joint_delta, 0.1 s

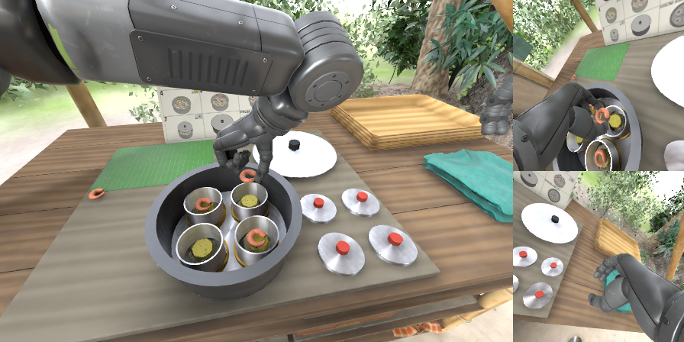R joints 130 65 -69 106 -90 104 -140, 455 -326 242, -1 0 -100, 100 0 -1, 33, tips 15 23 124, 23 71 125, 7 71 125, -10 40 66, -21 39 59. L joints 146 6 -111 90 108 -104 133, 484 42 139, 0 0 -100, -46 -89 0, 17, tips 15 -24 124, 15 -69 125, 7 -43 71, -10 -40 63, -22 -39 57. Torso joints 154. Base. Camera 192 4 381, 77 6 -63, 6 -100 -2

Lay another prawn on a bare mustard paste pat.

R500500500500500500500501t500499500i500500500m500500500r500500500l499500500 L477495490515497513533485t500496499i500503499m500500500r500500500l500500500 B500500500
